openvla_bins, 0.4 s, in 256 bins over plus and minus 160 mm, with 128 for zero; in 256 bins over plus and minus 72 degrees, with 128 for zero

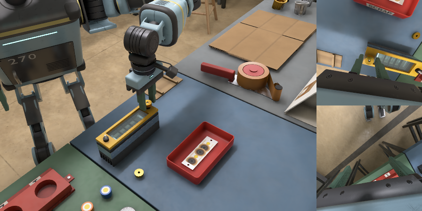R -484 19 861, 5 75 66, 91 -30 27, 110. L -32 -10 939, 5 75 66, -61 55 -57, 34. Base. Camera 715, -5 -75 -66

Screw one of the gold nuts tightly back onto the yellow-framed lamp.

128 128 128 128 128 128 255 128 128 128 124 72 79 47 128 128 128
